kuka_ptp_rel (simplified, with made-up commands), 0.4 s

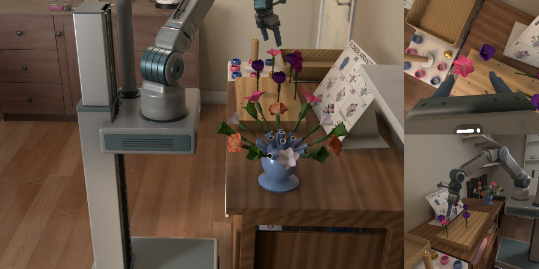R joints -60 48 -2 67 -10 50 34, 456 584 229, 28 16 -94, 50 -86 0, 83. Torso joints 530. Base. Camera 242 -1600 889, -3 89 -45, 100 4 0

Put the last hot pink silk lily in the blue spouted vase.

PTP_REL {A1 -0.42, A2 5.38, A3 0.17, A4 -7.14, A5 0.20, A6 1.56, A7 0.52}
